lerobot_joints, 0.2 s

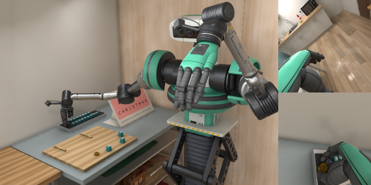R joints -15 49 45 69 10 -86 78, 161 -798 37, 0 1 -100, -55 -84 -1, 24, tips 16 27 124, 23 66 125, 6 66 124, -10 43 56, -22 42 51. L joints 91 29 -31 77 46 -113 21, 562 248 494, 0 0 -100, -100 0 0, 96, tips 15 12 123, 21 -106 124, 4 -106 125, -13 -107 122, -28 -104 102. Torso joints 343. Base. Camera 1192 578 728, -75 -59 -29, -61 79 -3
{"right_j1.pos": -15.2, "right_j2.pos": 49.4, "right_j3.pos": 45.4, "right_j4.pos": 68.7, "right_j5.pos": 10.3, "right_j6.pos": -86.0, "right_j7.pos": 78.2, "right_grip.pos": 25, "right_thumb_x.pos": 16.3, "right_thumb_y.pos": 27.3, "right_thumb_z.pos": 123.6, "right_index_x.pos": 22.7, "right_index_y.pos": 66.5, "right_index_z.pos": 124.5, "right_middle_x.pos": 6.3, "right_middle_y.pos": 66.3, "right_middle_z.pos": 124.0, "right_ring_x.pos": -10.2, "right_ring_y.pos": 42.9, "right_ring_z.pos": 56.2, "right_little_x.pos": -22.0, "right_little_y.pos": 41.7, "right_little_z.pos": 51.0, "left_j1.pos": 90.7, "left_j2.pos": 29.5, "left_j3.pos": -30.5, "left_j4.pos": 77.1, "left_j5.pos": 46.0, "left_j6.pos": -112.7, "left_j7.pos": 20.6, "left_grip.pos": 100, "left_thumb_x.pos": 15.1, "left_thumb_y.pos": 12.0, "left_thumb_z.pos": 123.1, "left_index_x.pos": 21.1, "left_index_y.pos": -105.7, "left_index_z.pos": 124.2, "left_middle_x.pos": 4.0, "left_middle_y.pos": -106.2, "left_middle_z.pos": 125.3, "left_ring_x.pos": -12.5, "left_ring_y.pos": -106.9, "left_ring_z.pos": 121.5, "left_little_x.pos": -28.1, "left_little_y.pos": -104.4, "left_little_z.pos": 102.2, "t1.pos": 343.2, "forward.pos": 0.0, "left.pos": 0.0, "turn_left.pos": 0.0}

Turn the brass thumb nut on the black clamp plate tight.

{"right_j1.pos": -25.6, "right_j2.pos": 45.0, "right_j3.pos": 53.1, "right_j4.pos": 76.4, "right_j5.pos": 18.9, "right_j6.pos": -72.2, "right_j7.pos": 56.3, "right_grip.pos": 23, "right_thumb_x.pos": 15.5, "right_thumb_y.pos": 29.0, "right_thumb_z.pos": 123.2, "right_index_x.pos": 22.9, "right_index_y.pos": 66.0, "right_index_z.pos": 124.3, "right_middle_x.pos": 6.3, "right_middle_y.pos": 66.6, "right_middle_z.pos": 124.1, "right_ring_x.pos": -10.7, "right_ring_y.pos": 42.4, "right_ring_z.pos": 55.8, "right_little_x.pos": -21.6, "right_little_y.pos": 41.6, "right_little_z.pos": 50.9, "left_j1.pos": 90.7, "left_j2.pos": 29.4, "left_j3.pos": -30.6, "left_j4.pos": 77.1, "left_j5.pos": 45.9, "left_j6.pos": -112.6, "left_j7.pos": 20.6, "left_grip.pos": 100, "left_thumb_x.pos": 15.1, "left_thumb_y.pos": 12.0, "left_thumb_z.pos": 123.1, "left_index_x.pos": 21.1, "left_index_y.pos": -105.7, "left_index_z.pos": 124.2, "left_middle_x.pos": 4.0, "left_middle_y.pos": -106.2, "left_middle_z.pos": 125.3, "left_ring_x.pos": -12.5, "left_ring_y.pos": -106.9, "left_ring_z.pos": 121.5, "left_little_x.pos": -28.1, "left_little_y.pos": -104.4, "left_little_z.pos": 102.2, "t1.pos": 343.1, "forward.pos": 0.0, "left.pos": 0.0, "turn_left.pos": 0.0}
